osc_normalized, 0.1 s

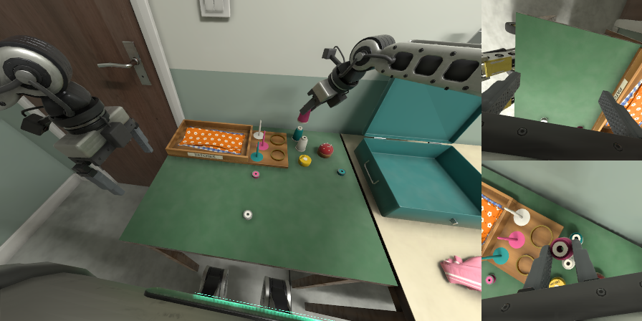R 620 -138 941, 36 31 -88, 66 -75 0, 29. L 301 287 950, 0 -10 -99, 100 1 0, 110. Base. Head 9 50. Camera 116 11 1239, 64 10 -76, 15 -99 0

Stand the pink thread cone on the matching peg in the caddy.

[-0.046, 0.130, -0.002, 0.011, 0.004, 0.019, 0.56, 0.000, 0.000, 0.000, 0.000, 0.000, 0.000, -1.00, 0.000, 0.000, 0.000, 0.000, 0.000]
